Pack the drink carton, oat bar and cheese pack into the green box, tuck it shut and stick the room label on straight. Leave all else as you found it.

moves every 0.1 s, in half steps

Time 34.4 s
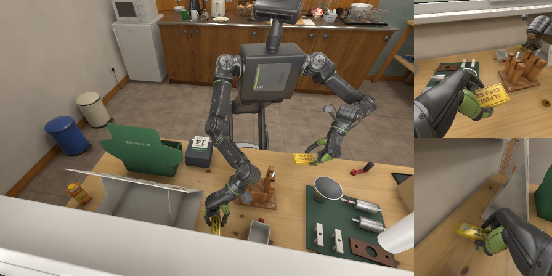C545 R505668313499588453400500503017t515524625i515568626m507545563r490541557l478542551e508639408 L603650371446584505509500600033t516487625i515422625m506455562r490457556l478458551e689636437

R526446538500468500500r499501499l500500499 L402448498500498500500
R524448545502464499500 L402454498
R518448547502464499500 L401458496498498501500
R513446549500464500500 L399462497498496501500
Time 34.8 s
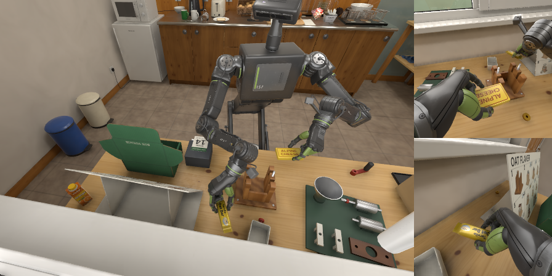C545 R510656322511588454403500477018t515524625i515568626m507545563r490542556l478542551e497643414 L582640370446584504507500600033t516487625i515422625m506455562r490457556l478458551e672637420

R509448550499462498500 L398466497
R501450552499462498500 L398472497500498500500e408480447
R496452554500464500500e441494531 L399478497e409478457
R491454554502464499500e440488534 L404484497498498501500e412482467
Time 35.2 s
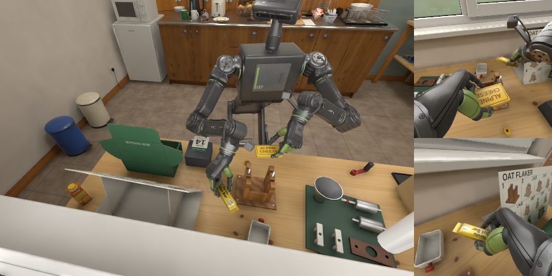C545 R511646333523588459413500451017t515524625i515568626m507545563r490542556l478542551e484644420 L559634369446584503506500600033t516487625i515422625m506455562r490457556l478458551e651633408

R487454553502462499500 L417488499498498501500
R483458555500462500500 L436492499
R483460555499464498500 L458494500
R481464555499464498500 L479496501
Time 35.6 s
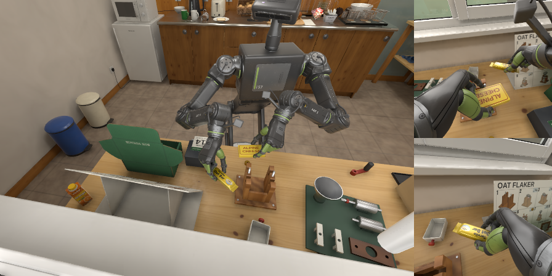C545 R508637346534588467430500429017t515524625i515568626m507545563r490542556l478542551e472641429 L543633368446584503505500600033t516487625i515422625m506455562r490457556l478458551e637630405

R478466554500464500500
R477468555502464499500
R475470557502464499500 L503498501500498500500
R475472557500464500500
